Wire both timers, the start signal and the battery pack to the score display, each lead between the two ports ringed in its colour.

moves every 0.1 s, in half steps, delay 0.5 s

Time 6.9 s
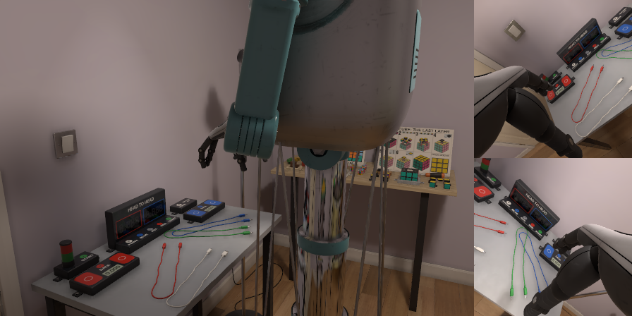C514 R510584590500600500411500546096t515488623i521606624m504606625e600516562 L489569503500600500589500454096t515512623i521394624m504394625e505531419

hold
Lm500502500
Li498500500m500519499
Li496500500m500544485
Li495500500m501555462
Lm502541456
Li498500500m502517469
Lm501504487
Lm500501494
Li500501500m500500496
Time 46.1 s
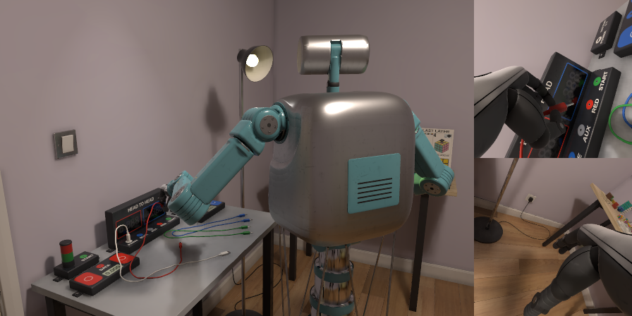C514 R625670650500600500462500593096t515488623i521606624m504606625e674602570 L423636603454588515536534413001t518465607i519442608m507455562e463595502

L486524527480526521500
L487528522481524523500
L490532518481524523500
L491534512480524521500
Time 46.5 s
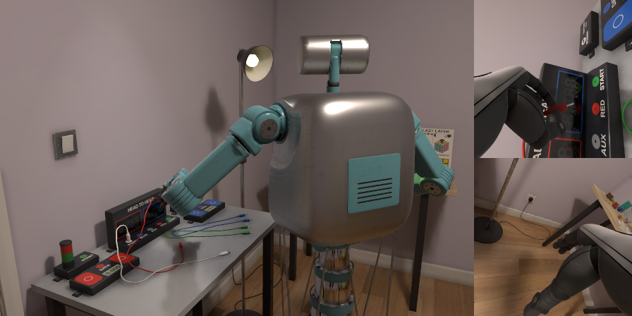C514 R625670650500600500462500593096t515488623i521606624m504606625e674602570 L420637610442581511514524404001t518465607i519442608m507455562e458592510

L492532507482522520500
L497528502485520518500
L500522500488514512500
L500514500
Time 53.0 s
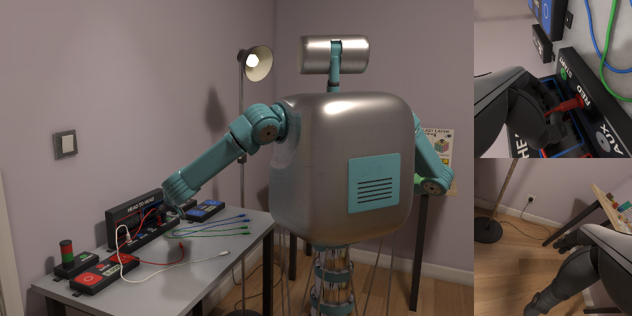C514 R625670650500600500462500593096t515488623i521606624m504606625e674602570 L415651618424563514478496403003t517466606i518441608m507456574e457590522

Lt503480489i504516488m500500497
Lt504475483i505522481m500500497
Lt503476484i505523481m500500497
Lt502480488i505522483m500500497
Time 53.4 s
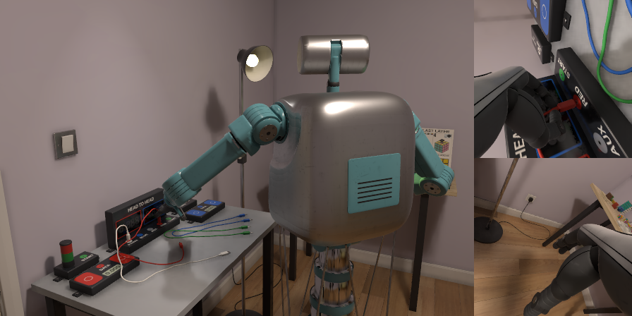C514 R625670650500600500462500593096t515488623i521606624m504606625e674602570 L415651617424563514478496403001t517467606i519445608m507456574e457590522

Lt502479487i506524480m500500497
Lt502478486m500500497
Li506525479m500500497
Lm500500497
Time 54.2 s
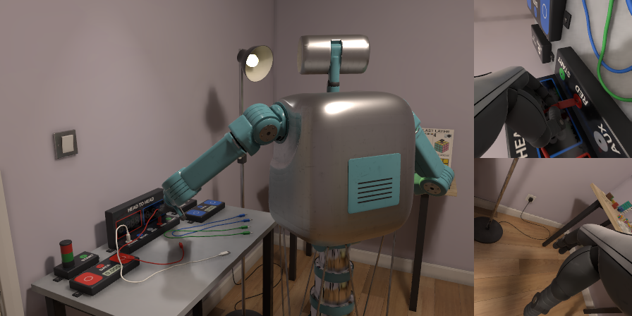C514 R625670650500600500462500593096t515488623i521606624m504606625e674602570 L415651617424563514478495403000t520461604i519445609m507456568e456590522

L502520499
L502526499
L505530497
L510534494t504479485i505520483m500499499
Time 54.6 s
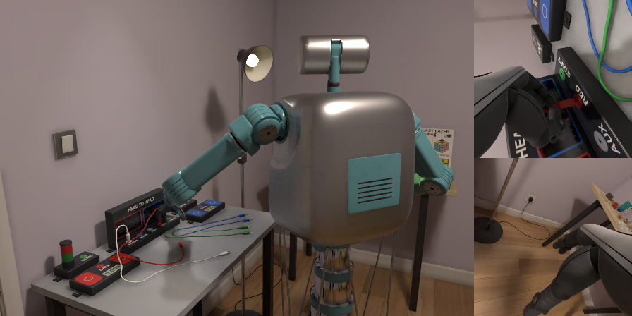C514 R625670650500600500462500593096t515488623i521606624m504606625e674602570 L414651617424563514478496403000t520460604i518446610m507456564e456590522

L510538494
L509542492
hold
hold
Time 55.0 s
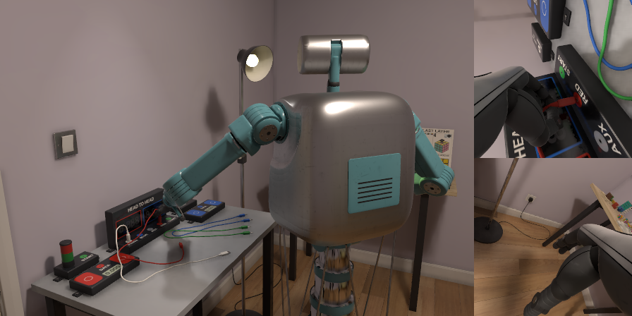C514 R625670650500600500462500593096t515488623i521606624m504606625e674602570 L414651617423562515478497402000t517458604i520451606m507456563e457591522

L508542493
L507542491
L505542492
L502542492
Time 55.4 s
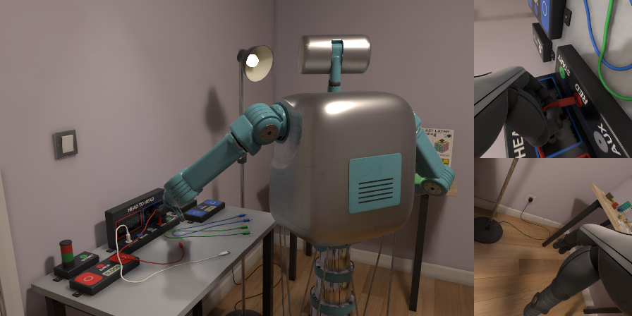C514 R625670649500600500462500593096t515488623i521606624m504606625e674602570 L414651618424562516478497402000t517458604i520451606m507455562e457591522

hold
hold
hold
Lt505478485
Li505521482
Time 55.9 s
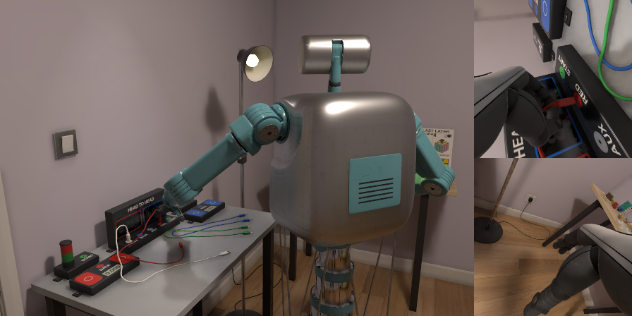C514 R625670649500600500462500593096t515488623i521606624m504606625e674602570 L413651618424563516478498403000t517458604i520451606m507455562e457591523

hold
L511520496t504481487i504519485
L511510496t504483489i504517487
L510502497t504485491i504516489
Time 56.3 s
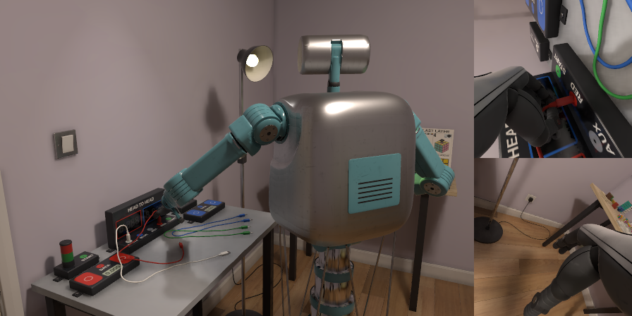C514 R625670650500600500462500593096t515488623i521606624m504606625e674602570 L412653617424563515478497402000t517458604i520451606m507455562e457591523

L511496498t503486491i503515489
L509494499t503487492i503514490
Lt504487492
hold
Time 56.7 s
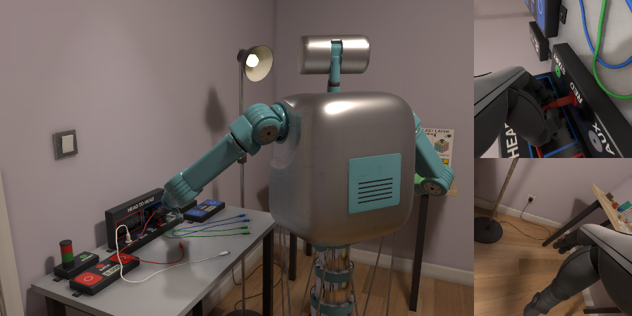C514 R625670650500600500462500593096t515488623i521606624m504606625e674602570 L413653617424563515478496402000t516458605i520450607m507455562e457591523

Lt504488493i503513490
L502498499500500500500
hold
hold
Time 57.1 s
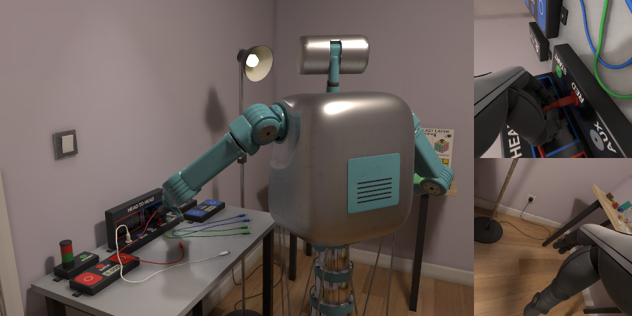C514 R625670650500600500462500593096t515488623i521606624m504606625e674602570 L413652617424563514478495402000t516458605i519450608m507455562e457590522

hold
hold
L500500500
hold
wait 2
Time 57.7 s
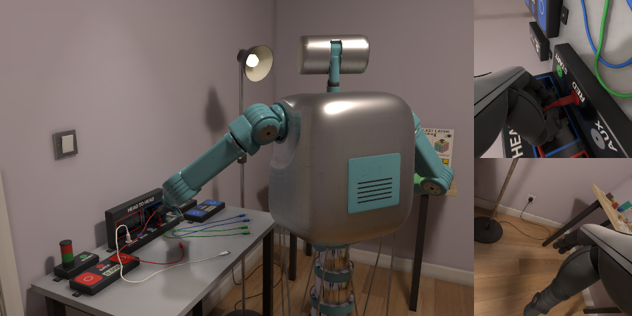C514 R625670650500600500462500593096t515488623i521606624m504606625e674602570 L413652617424563514478495402000t516458605i519450608m507455562e457590522

L502500499t504489493i503512491m500500501
L506498499t503495497i502505495m500501504
L509498499t502506500i499493499m500503506
Lt501512501i497487499m500503509
Lt500513502i494486499m499501509
Lt500510501m499499508
Lt500503501i499497501m499497506
hold
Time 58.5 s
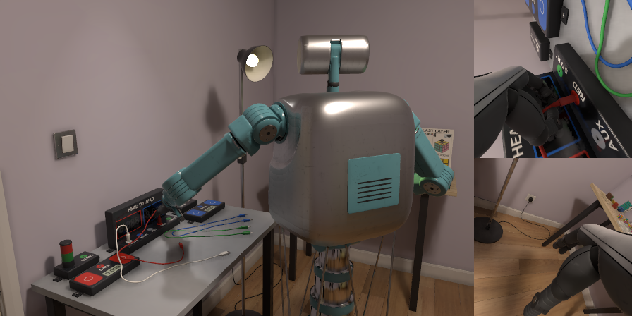C514 R624670650500600500462500593096t515488623i521606624m504606625e674602570 L413651617423563514479495402000t517459605i523448608m507456566e457590522

Lt500499500m500499500
Lm500500498
hold
hold
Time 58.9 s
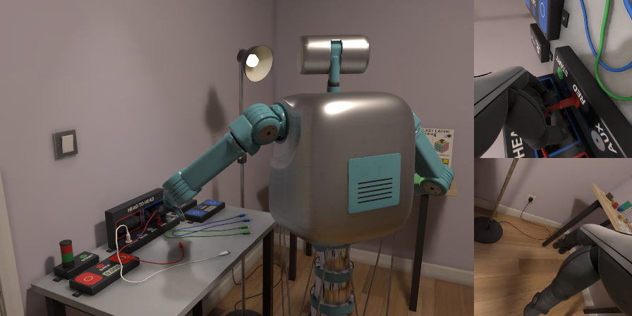C514 R625670650500600500462500593096t515488623i521606624m504606625e674602570 L414652617424563514478495402011t517472607i517435607m506457576e457590522

hold
L509496499
L518488499501500497500
L533478501502494485500
L550470502504490472500
L564470506504488465500
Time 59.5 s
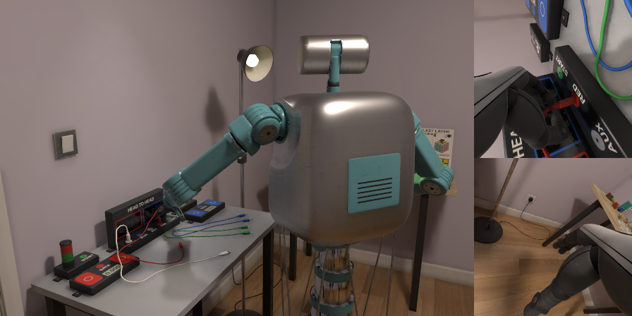C514 R625670650500600500462500593096t515488623i521606624m504606625e674602570 L414652617424563514478495402010t517471607i518435608m506456575e457590522

L570474512506486464500
L573478517506486464500
L574484518505486462500
L573488521506488464500
